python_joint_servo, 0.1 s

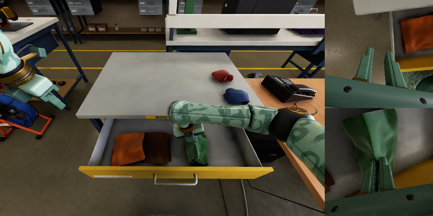R joints 79 23 -91 101 114 -136 131, 449 -139 755, 0 -39 -92, 1 -92 39, 5. L joints 80 70 -51 120 130 -128 72, 469 346 965, 18 1 -98, -33 -94 -7, 20. Torso joints 230. Base. Head 0 49. Camera 192 0 1261, 66 0 -75, 0 -100 0
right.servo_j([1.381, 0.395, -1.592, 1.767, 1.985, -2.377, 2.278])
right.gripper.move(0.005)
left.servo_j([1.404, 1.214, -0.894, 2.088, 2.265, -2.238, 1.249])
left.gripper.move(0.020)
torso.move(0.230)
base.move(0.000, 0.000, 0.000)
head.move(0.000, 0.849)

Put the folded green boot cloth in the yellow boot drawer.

right.servo_j([1.388, 0.306, -1.650, 1.680, 2.000, -2.396, 2.318])
right.gripper.move(0.000)
head.move(0.000, 0.848)
